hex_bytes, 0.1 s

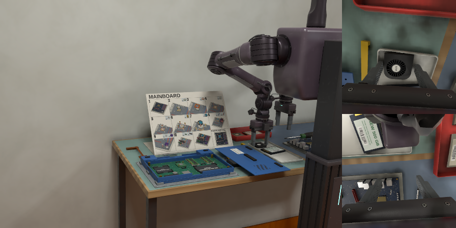R 591 468 1716, 0 100 0, -38 0 92, 76. L 468 554 1676, -1 100 0, 92 1 38, 71. Base. Camera 570, 1 24 97, 100 -2 0

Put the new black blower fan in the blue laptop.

8008008008008008004F48008048058057F9802B3C800800800
